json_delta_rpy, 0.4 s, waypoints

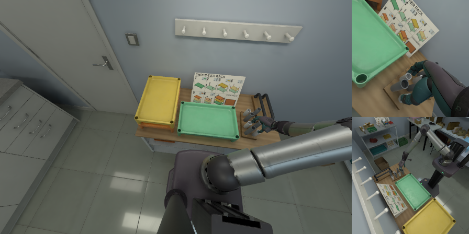R 435 -366 179, 0 0 -100, 96 27 0, 66, tips 15 6 124, 24 87 125, 6 87 125, -9 40 66, -21 39 60. Base. Camera 6 160 958, 48 7 -87, 14 -99 0

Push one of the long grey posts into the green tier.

{"arm": {"position": {"x": 121.5, "y": -10.7, "z": 0.0}, "grip": 0.69, "thumb": {"thumb_x": 0.1, "thumb_y": -0.3, "thumb_z": 0.0}, "index": {"index_x": 0.0, "index_y": 0.2, "index_z": 0.0}, "middle": {"middle_x": 0.1, "middle_y": -0.1, "middle_z": 0.0}, "ring": {"ring_x": 0.0, "ring_y": 0.0, "ring_z": -0.2}, "little": {"little_x": 0.1, "little_y": 0.0, "little_z": 0.4}}}
